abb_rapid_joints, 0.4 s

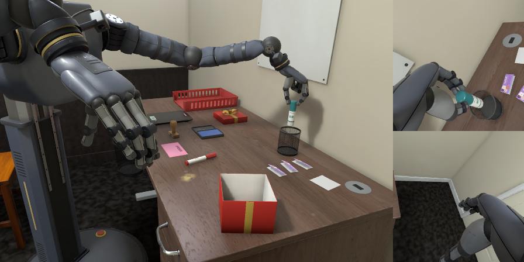R joints 93 72 -81 115 -110 74 -134, 529 -319 328, 0 0 -100, 100 0 0, 96, tips 15 -12 123, 21 106 124, 4 106 125, -13 107 122, -28 104 102. L joints 61 47 -38 58 49 -66 14, 693 490 213, 0 0 -100, -97 -24 0, 18, tips 15 -29 125, 24 -62 126, 6 -61 125, -10 -42 56, -22 -42 51. Torso joints 685. Camera 792 -617 503, -39 85 -37, 91 42 1
T_ROB_R: MoveAbsJ [93.1,71.6,-80.8,115.1,-109.8,73.9,-134.4], vmax, fine, tool0;
T_ROB_R: g_MoveTo 96.0;
T_ROB_R: Set_thumb [14.9,-12.0,123.1];
T_ROB_R: Set_index [21.1,105.6,124.2];
T_ROB_R: Set_middle [3.9,106.3,125.3];
T_ROB_R: Set_ring [-12.6,106.7,121.6];
T_ROB_R: Set_little [-28.2,104.3,102.2];
T_ROB_L: MoveAbsJ [60.5,46.6,-38.4,58.3,48.8,-66.2,13.7], vmax, fine, tool0;
T_ROB_L: g_MoveTo 17.5;
T_ROB_L: Set_thumb [15.4,-29.0,124.5];
T_ROB_L: Set_index [24.0,-61.7,125.6];
T_ROB_L: Set_middle [6.5,-61.4,125.4];
T_ROB_L: Set_ring [-10.3,-42.1,56.2];
T_ROB_L: Set_little [-21.9,-41.5,51.1];
Set_torso [684.7];

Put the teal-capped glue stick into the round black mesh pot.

T_ROB_R: MoveAbsJ [93.1,71.5,-80.8,115.1,-109.8,73.9,-134.4], vmax, fine, tool0;
T_ROB_L: MoveAbsJ [58.5,45.9,-38.3,56.8,48.3,-63.3,13.4], vmax, fine, tool0;
T_ROB_L: g_MoveTo 2.7;
T_ROB_L: Set_thumb [16.9,-41.1,121.5];
T_ROB_L: Set_index [22.8,-55.6,123.8];
T_ROB_L: Set_middle [6.2,-55.9,123.3];
T_ROB_L: Set_ring [-10.5,-42.3,56.1];
T_ROB_L: Set_little [-21.2,-40.7,51.6];
